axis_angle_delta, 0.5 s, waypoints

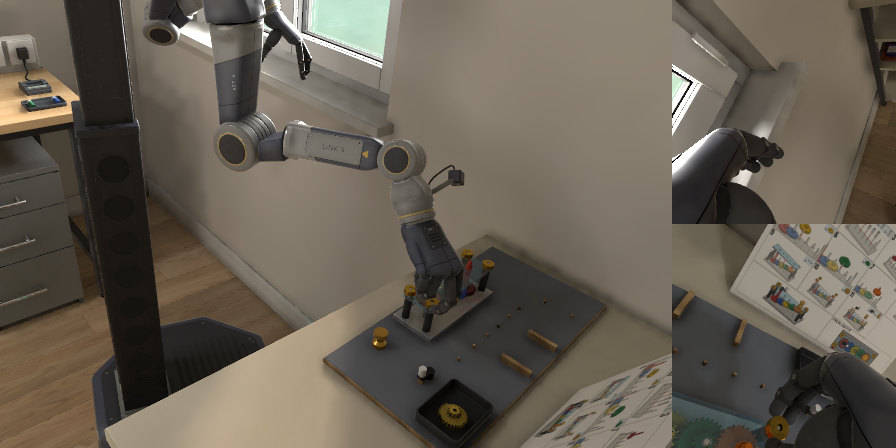R 324 -566 90, 0 0 -100, 12 -99 0, 17, tips 14 30 124, 24 62 125, 6 63 125, -10 41 57, -22 41 52. L 315 178 253, -16 6 -98, -92 34 17, 96, tips 15 12 123, 21 -106 124, 4 -106 125, -13 -107 122, -28 -104 102. Base. Camera -163 -1142 671, 39 76 -53, 91 -41 8

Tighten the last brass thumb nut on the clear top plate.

right position: 0.0 -0.1 0.2; rotation: 0.00 0.00 1.00 50.1; gripper: 2.1; thumb: 0.0 -0.2 0.0; index: 0.0 0.2 0.0; middle: 0.0 0.2 0.0; ring: 0.0 0.0 0.1; little: 0.1 0.0 0.1
left position: 0.0 0.0 0.0
base: 0.0 0.0 0.0
